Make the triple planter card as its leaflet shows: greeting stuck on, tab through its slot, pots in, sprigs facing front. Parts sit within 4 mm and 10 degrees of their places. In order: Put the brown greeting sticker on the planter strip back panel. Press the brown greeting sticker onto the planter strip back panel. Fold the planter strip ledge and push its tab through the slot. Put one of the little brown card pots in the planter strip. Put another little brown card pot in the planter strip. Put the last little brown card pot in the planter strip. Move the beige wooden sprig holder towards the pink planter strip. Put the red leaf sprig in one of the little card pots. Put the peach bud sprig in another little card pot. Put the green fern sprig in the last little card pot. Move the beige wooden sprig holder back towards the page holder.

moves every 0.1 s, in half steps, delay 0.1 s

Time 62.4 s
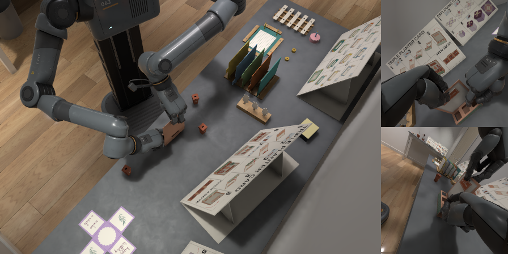C562 R465794388512598513587483547000t535577595i529610621m506540564r487538560e366751416 L482764400502600499435502576000t517459623i524445624m506446624r486457556e532701477

hold
R504504496i500498500
R506504496
R504504496i500499500
hold
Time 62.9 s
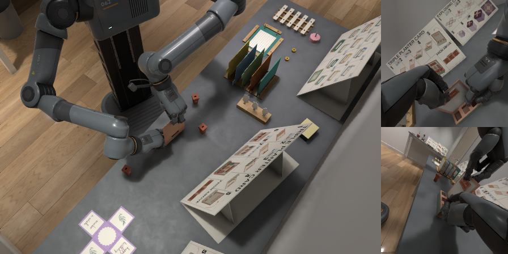C562 R466794388513598513587483547000t535577595i529609621m506540564r487538560e366751416 L482764400502600499435502576000t517459623i524445624m506446624r486457556e532701477

hold
R502504498i500499500
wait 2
R500496500
R498488500
R492484502
R488484504i500501500
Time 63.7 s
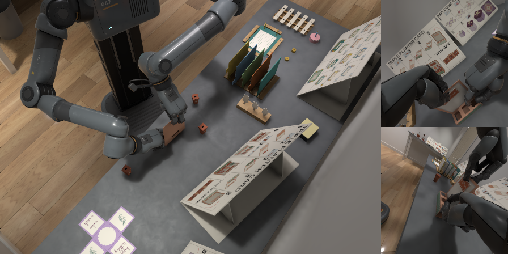C562 R465792388512598513587483547000t535577595i529609621m506540564r487538560e366751416 L482764400502600499435502576000t517459623i524445624m506446624r486457556e532701477

R492492504
hold
hold
Lt500492498m500502500
hold
hold
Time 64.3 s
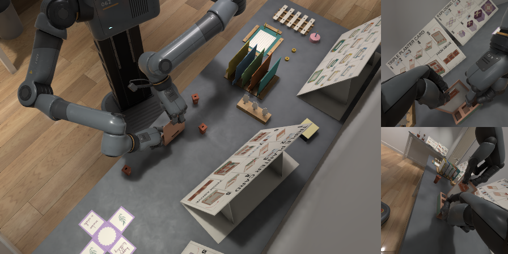C562 R464791388512598513587483547000t535577595i530610620m506540564r487538560e364750416 L482764400502600499435502576000t516459623i524445624m506446624r486457556e532701477

R492502512496502496500
R484506524492502492500e456500519
R482512528490502490500
R484518524490502488500
R492524512492502490500
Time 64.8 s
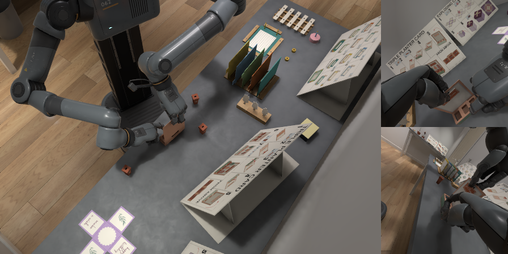C562 R461792393518598507586481547000t535577595i530610620m506540564r487538560e357750419 L482764400502600499435502576000t516459623i524445624m506446625r486457556e532701477

R498526502494502494500
R504518496
R508508494
R508504492
R508502492
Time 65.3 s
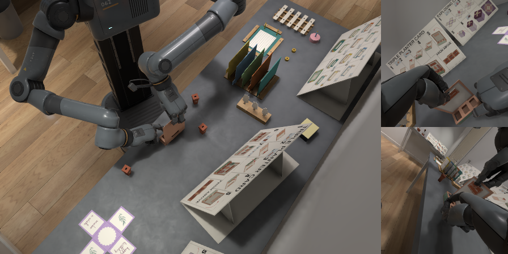C562 R461797393522597503586479546000t535577595i530610620m506540564r487538560e355753423 L482764400502600499435502576000t516459623i524445624m506446625r486457556e532701477

R506500494
hold
L500506500
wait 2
R498492500500500500500
R496486502
